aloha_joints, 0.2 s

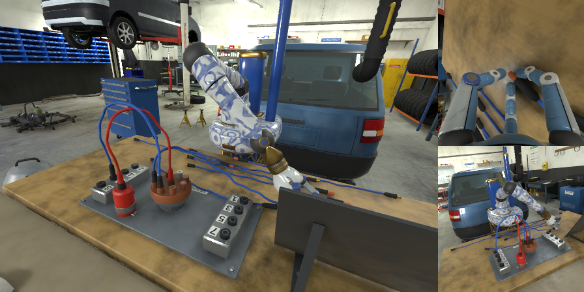R joints 9 66 49 114 73 -6 30, 412 374 21, 2 64 -76, -3 -76 -64, 22, tips 0 -19 145, 17 9 145, -17 9 145. Torso joints 585. Base. Camera 965 318 432, -84 -37 -39, -42 91 3
[0.157, 1.161, 0.863, 1.988, 1.272, -0.097, 0.530, 0.15, 0.000, -0.019, 0.145, 0.017, 0.009, 0.145, -0.017, 0.009, 0.145, 0.585, 0.000, 0.000, 0.000]

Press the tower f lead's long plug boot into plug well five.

[0.307, 1.307, 1.007, 2.045, 1.092, -0.255, 0.593, 0.19, 0.000, -0.021, 0.146, 0.019, 0.010, 0.146, -0.018, 0.010, 0.146, 0.585, 0.000, 0.000, 0.000]
